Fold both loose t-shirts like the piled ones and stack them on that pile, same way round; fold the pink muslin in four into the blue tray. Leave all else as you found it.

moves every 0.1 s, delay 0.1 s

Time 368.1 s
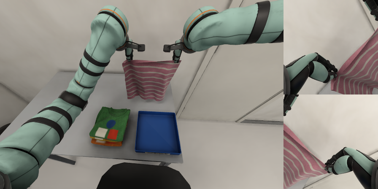C550 R538560350502599517508483598000t513537604i520542606m504535604e599506281 L488560354501598517492517402000t513467604i521459605m504460605e439575306

L499498498
hold
hold
hold
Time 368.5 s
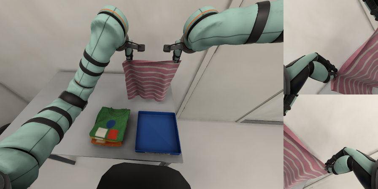C550 R538560350502599517508483598000t513537604i520542606m504535604e599506281 L488560354501598517492517402000t513467604i521459605m504460605e439575306

hold
hold
hold
hold
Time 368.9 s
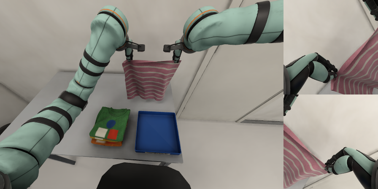C550 R538560350502599517508483598000t513537604i520542606m504535604e599506281 L488560354501598517492517402000t513467604i521459605m504460605e439575306

hold
hold
hold
hold
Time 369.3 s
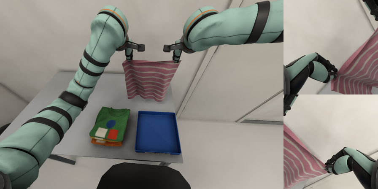C550 R538560350502599517508483598000t513537604i520542606m504535604e599506281 L488560354501598517492517402000t513467604i521459605m504460605e439575306

hold
hold
R500499504 L500499504
R501500511 L501500510
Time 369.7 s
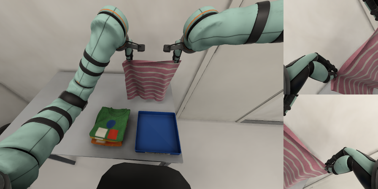C550 R538560350502599517508483598000t513537604i520542606m504535604e599506282 L488560354501598517492517402000t513467604i521459605m504460605e439575306

R502502517501501500500 L502501516
R503503521 L502503521501500499500
R502505524501500500500 L502505524502500499500
R502506525502500500500 L501506524502500500500
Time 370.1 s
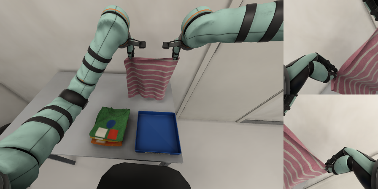C550 R539562359502598517509482598000t513537604i520542606m504535604e597508284 L489562363501598517492517402000t513467604i521459605m504460605e439574307

R502507524 L501507524502500500500
R502509523502500500500 L501508523503500499500
R501510523503500500500 L501510523
R500511524504500500500 L500512524503500500500
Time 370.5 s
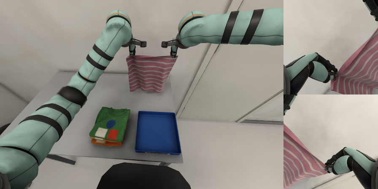C550 R540566370502598519509481598000t513537604i520542606m504535604e594514289 L490566374501598520492520402000t513467604i521459605m504460605e439572307

R500514524504500500500 L500514525504500500500
R500517524504500500500 L500516524504500499500
R500518520 L500518520503500499500
R501519514503500500500e490514508 L499519514503500500500
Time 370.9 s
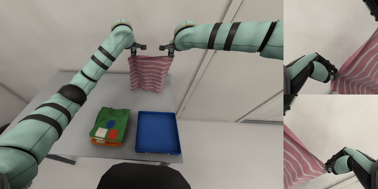C550 R540574381502597524509476597000t513537604i520542606m504535604e589521294 L491573385501597524492524403000t513467604i521459605m504460605e439571308

R500519504 L499519504
R499518494 L499519494
R499519486 L500519486
R500520481 L499520481
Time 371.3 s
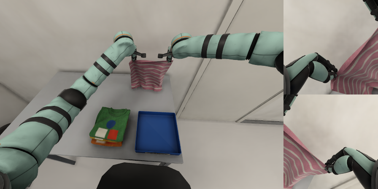C550 R540583382502597526509474596000t513537604i520542606m504535604e588526296 L491583386501597526492526404000t513467604i521459605m504460605e438574306

R500520477 L499521477
R499520475 L499520476
R499518476 L499519476
R499518477 L499518477
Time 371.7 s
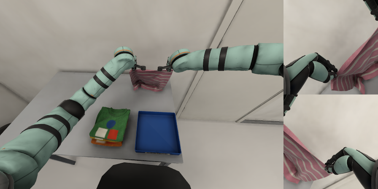C550 R540592373502596526509474596000t513537604i520542606m504535604e592529295 L490592377501597526492526404000t513467604i521459605m504460605e434584301

R499517478 L499517477e491515489
R500516477 L500516477
R500515477e504506499 L499515477
R499515477e503504499 L499514477
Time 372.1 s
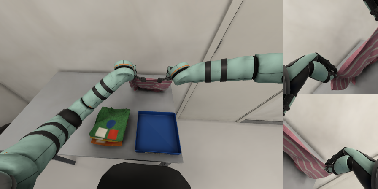C550 R540600363502596526509474596000t513537604i520542606m504535604e596533294 L490600367501597526492526404000t513467604i521459605m504460605e430592295

R499515476 L499515476
R499515476 L499515476
R499515476 L499515477
R499515477 L499515477
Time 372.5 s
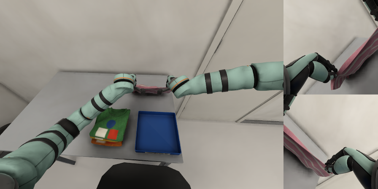C550 R540607353502597526509474596000t513537604i520542606m504535604e598536294 L490607357502597526492526404000t513467604i521459605m504460605e428599289

R499516477499500500500 L499515477499500500500
R499516477498500500500 L499516478
R499516477498500500500e500509500 L499516478498500500500e494509487
R499515478498500500500 L499515478497500500500e494508488
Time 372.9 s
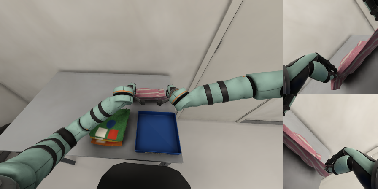C550 R539615343502597525509475597000t513537604i520542606m504535604e600541293 L489615347502597525492525404000t513467604i521459605m504460605e425605281

R499514480498500500500 L499514480
R500512483497500500500 L499512483498500500500
R500509487 L500509487498500500500
R500506491499500500500 L500506490498500500500
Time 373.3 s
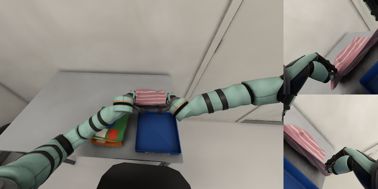C550 R539621335502598521509479597000t513537604i520542606m504535604e600545293 L489621339502598522492522403000t513467604i521459605m504460605e423608276

R499502495
R499499497
hold
hold
hold
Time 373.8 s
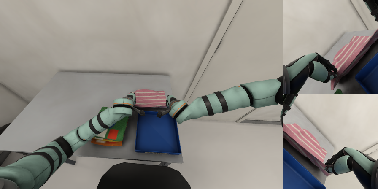C550 R539623333502598521508479597000t513537604i520542606m504535604e600547293 L489623338502598520492521402000t513467604i521459605m504460605e423610274

hold
hold
L500499500
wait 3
R500493502 L500493501
R500487504 L500487504
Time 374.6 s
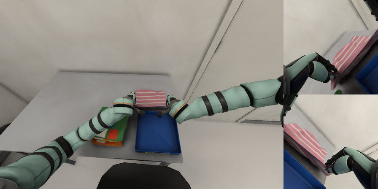C550 R539623333502598521508479597000t513537604i520542606m504535604e600547293 L489623338502598520492521402000t513467604i521459605m504460605e423609274

R500482506 L500481507501500500500
R500477509501500500500e499482500 L500476508
R501473510 L500474509501500500500
R500471510501500500500 L500472511e507490516
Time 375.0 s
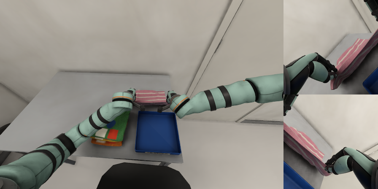C550 R539615337501598521508479597000t513537604i520542606m504535604e600541293 L489615341502598521492521403000t513467604i521459605m504460605e426608277

R500471511 L500471511501500501500e508488517
R500471511501500499500 L500470510e509489516
R500470511 L500470511501500500500
R500470511501500500500 L500470512502500500500
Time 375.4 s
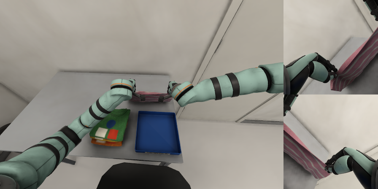C550 R539603342502597522508478597000t513537604i520542606m504535604e601532291 L489603346501598522492522403000t513467604i521459605m504460605e430604284

R500470510 L500470510
R501470508501500500500 L500470507
R500470504 L500470504501500500500
R499470500502500500500 L500470500502500500500
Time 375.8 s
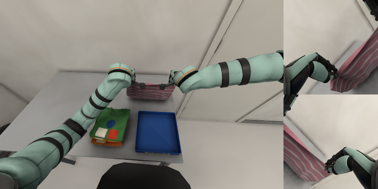C550 R539591347502597523508477597000t513537604i520542606m504535604e602525289 L489590351501597523492523403000t513467604i521459605m504460605e435599290

R500472499e500483494 L500472499e509489510
R500476498 L500475499e508490509
R499481499 L499481499501499500500e507493507
R500486499501500500500 L499487498
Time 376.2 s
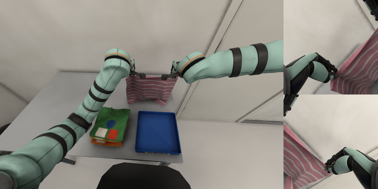C550 R539579347502597525508475596000t513537604i520542606m504535604e602518286 L490579352502597525492525404000t513467604i521460605m504460605e440595295

R500492499 L500492499501500500500
L500496499
hold
hold
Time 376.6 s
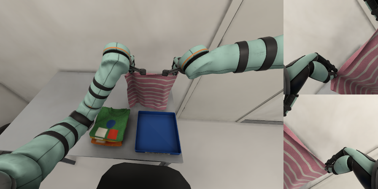C550 R539575347502597526508474596000t513537604i520542606m504535604e603516285 L490575351502597526492526404000t513467604i521460605m504460605e442593296

hold
hold
hold
hold
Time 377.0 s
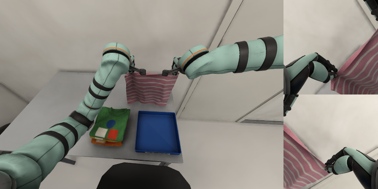C550 R539575347502597526508474596000t513537604i520542606m504535604e603516285 L490575351502597526492526404000t513467604i521460605m504460605e442593296

hold
hold
hold
hold
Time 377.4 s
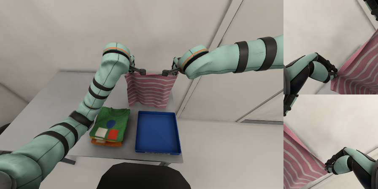C550 R539576347502597526508474596000t513537604i520542606m504535604e603516285 L490575351502597526492526404000t513467604i521460605m504460605e442593296

hold
hold
hold
hold
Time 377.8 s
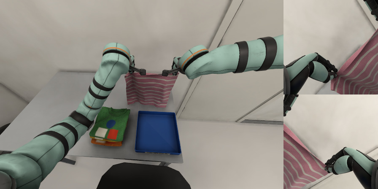C550 R539576347502597526508474596000t513537604i520542606m504535604e603516285 L490575351502597526492526404000t513467604i521460605m504460605e442593296

hold
hold
hold
hold
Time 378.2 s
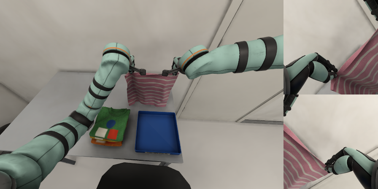C550 R539576347502597526508474596000t513537604i520542606m504535604e603516285 L490575351502597526492526404000t513467604i521460605m504460605e442593296

hold
hold
hold
hold
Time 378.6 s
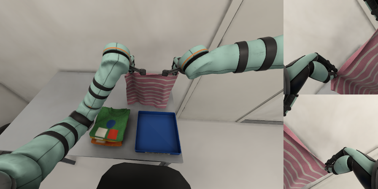C550 R539576347502597526508474596000t513537604i520542606m504535604e603516285 L490575351502597526492526404000t513467604i521460605m504460605e442593296

hold
hold
hold
hold
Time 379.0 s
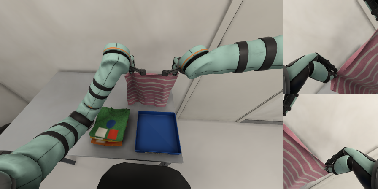C550 R539576347502597526508474596000t513537604i520542606m504535604e603516285 L490575351502597526492526404000t513467604i521460605m504460605e442593296

hold
hold
hold
hold
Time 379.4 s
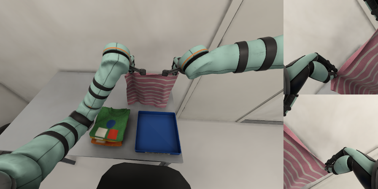C550 R539576347502597526508474596000t513537604i520542606m504535604e603516285 L490575351502597526492526404000t513467604i521460605m504460605e442593296

hold
hold
hold
hold
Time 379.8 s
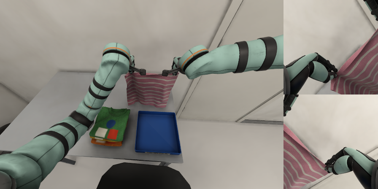C550 R539576347502597526508474596000t513537604i520542606m504535604e603516285 L490575351502597526492526404000t513467604i521460605m504460605e442593296

hold
R500501502 L500501502
R500504506 L500504506
R500507510 L500507510
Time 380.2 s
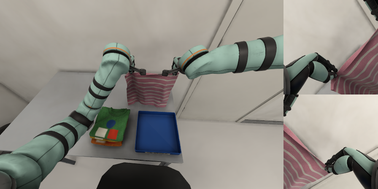C550 R539576348502597526508474596000t513537604i520542606m504535604e602517285 L490576352501597526492526404000t513467604i521460605m504460605e441593296

R501510513 L500510513
R501512514 L501512514
R501513515 L501513515
R501514515501500500500 L500513514
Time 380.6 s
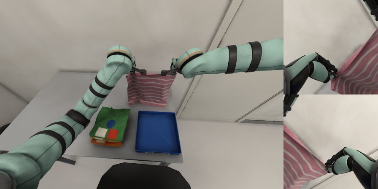C550 R540581353502597525508475596000t513537604i520542606m504535604e601521288 L490581358501597526492526404000t513467604i521460605m504460605e438592296

R501514514 L500514514501500499500
R501514514502500500500 L500514514
R501514514 L501514514501501500500
R501514514 L501514514
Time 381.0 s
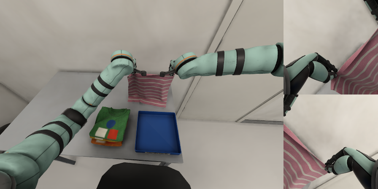C550 R540588361502596526508473596000t513537604i520542606m504535604e599527291 L491588365502596526492526404000t513467604i521460605m504460605e435591297

R501515514501500500500 L500515514502500500500
R501514515 L500514514
R501514514e490510507 L501514514
R501514514501500500500 L501514514501500499500
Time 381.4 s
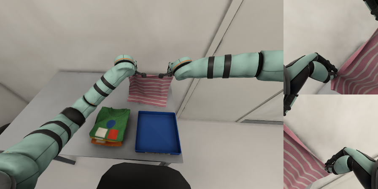C550 R541595368502596527508473596000t513537604i520542606m504535604e596532294 L491595372501596528492528404000t513467604i521460605m504460605e434591297

R501514514502500500500 L501514514
R501515514 L501515514
R501515513 L501514514501500500500
R501514513502500500500 L501515513
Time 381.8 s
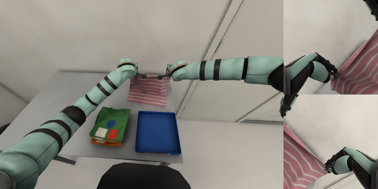C550 R541603375502596528508472596000t513537604i520542606m504535604e593538296 L492602379502596528492528404000t513467604i521460605m504460605e435590298

R502514513 L501514513502500500500
R501513512 L501513511
R501511510 L501511509
R501508507501500500500 L501507507501500499500
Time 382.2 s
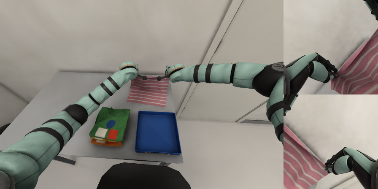C550 R542610381502596529508470595000t513537604i520542606m504535604e589544298 L492610385501595530492530405000t513467604i521460605m504460605e437589298

R500505504 L500504504
R500501501 L500502501
hold
L500498499
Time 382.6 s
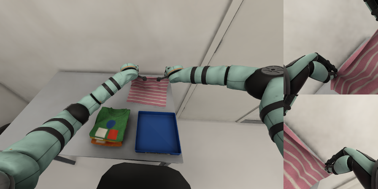C550 R542613384502595530508470595000t513537604i520542606m504535604e587547299 L492613388502595531493531405000t513467604i521460605m504460605e438588299

hold
hold
hold
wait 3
R499500495500501500500 L498500496499501500500e496498501
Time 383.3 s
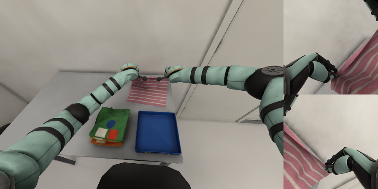C550 R542613384502595530508470595000t513537604i520542606m504535604e587547299 L493613388502595531492531405000t513467604i521460605m504460605e438588299

R497501490499502500500 L497501493498502500500e494499500
R496502486497502500500 L496502490498502501500e493502498
R495504483496503500500 L495504487496503501500
R495506481495503500500e498498501 L495505486495503500500
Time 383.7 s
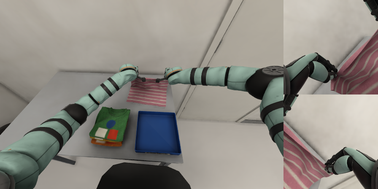C550 R541614380503596528510472595000t513537604i520542606m504535604e588547298 L492614385502596528490528405000t513467604i521460605m504460605e435589298

R495506481494503501500e497496501 L495506486494503500500
R495508480493503501500 L496508485494503501500
R496509480493502501500 L497508485493502501500
R497510481493502501500 L497510485492502501500
